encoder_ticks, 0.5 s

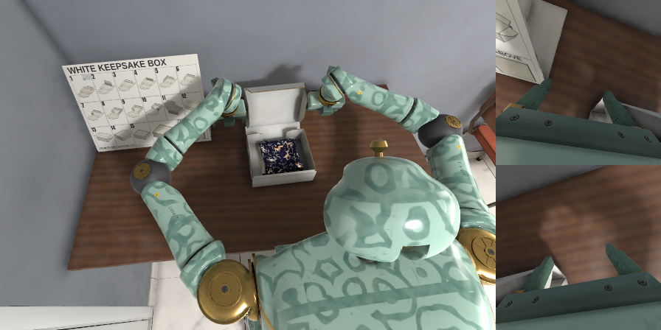R joints 110 23 -82 81 -143 106 28, 686 -113 81, 35 -2 -94, -7 -100 0, 96. L joints 109 37 -81 87 -140 104 21, 685 207 82, 35 2 -93, 6 -100 0, 96. Torso joints 139. Base. Camera 108 194 764, 50 -4 -87, -13 -99 -2
3294,2309,1113,2975,420,3259,2363,96,3285,2464,1127,3039,451,3231,2282,96,139,0,0,2048

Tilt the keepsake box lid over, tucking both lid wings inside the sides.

3307,2352,1078,3115,361,3208,2491,98,3262,2517,1142,3177,378,3184,2379,98,138,0,0,2048
